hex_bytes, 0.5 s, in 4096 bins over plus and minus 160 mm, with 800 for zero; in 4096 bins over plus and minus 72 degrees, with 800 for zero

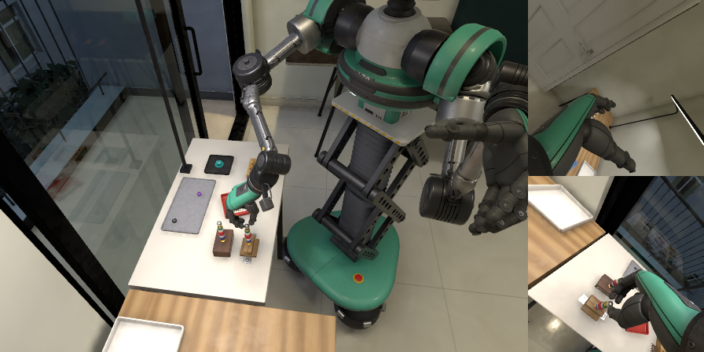R -81 780 575, 13 99 -1, -99 13 3, 11, tips 15 35 124, 24 61 125, 6 61 125, -10 40 62, -22 40 55. L 215 300 283, -93 -6 -36, -32 -31 89, 96, tips 15 12 123, 21 -106 124, 4 -106 125, -13 -107 122, -28 -104 102. Camera 912, -3 72 69, 100 4 0

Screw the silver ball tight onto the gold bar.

7F980A81A81C76B3DCC948008008008008008008008008008017FC8197FF7F882E800800800800800800000800800800800800800800800800800800800800800800
